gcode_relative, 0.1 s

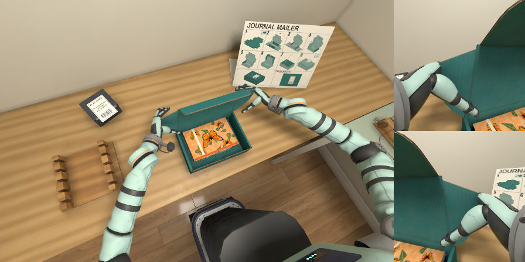R 617 -149 165, 23 77 -60, 97 -13 21, 81, tips 13 -11 103, 17 85 105, 4 89 105. L 619 145 164, 22 -77 -60, -97 -12 -21, 81, tips 13 11 103, 18 -89 104, 4 -90 105. Base. Camera 341 211 774, 31 -21 -93, -36 -93 9

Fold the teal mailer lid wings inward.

T1 G91 G1 X-6.8 Y4.0 Z1.0 A0.8 B0.9 C-3.5 S80.6
T2 G91 G1 X-6.6 Y-3.6 Z1.1 A-0.8 B1.0 C3.5 S80.6
